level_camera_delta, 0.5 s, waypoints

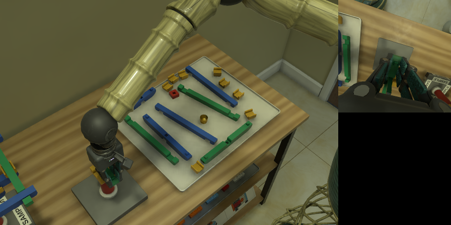R -169 952 546, -1 100 -1, -77 -1 -63, 19. Base. Camera 1147, 0 78 63, 100 0 0

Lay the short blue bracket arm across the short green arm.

R500500500500500500515 B500500500
